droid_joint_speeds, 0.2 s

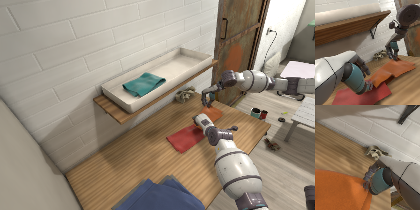R joints 67 49 -29 100 37 -81 54, 805 -390 37, 0 15 -99, 90 -42 -6, 0, tips 26 52 152, 33 72 155, 5 65 153. L joints 92 33 -72 100 43 -31 39, 798 -118 85, 20 -48 -86, -71 53 -46, 23, tips 21 -36 153, 30 -80 155, 6 -80 154. Torso joints 374. Base. Camera 689 638 844, 36 -71 -61, -92 -37 -11

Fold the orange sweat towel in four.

[0.00, 0.00, 0.00, 0.00, 0.00, 0.00, 0.00, 1.00, 0.000, 0.000, 0.000, 0.000, 0.000, 0.000, 0.000, 0.000, 0.000, 0.04, -0.09, 0.10, 0.04, -0.32, -0.58, 0.27, 0.81, 0.000, -0.005, 0.004, 0.000, 0.008, 0.000, 0.000, 0.005, 0.004, 0.000, 0.000, 0.000, 0.00]
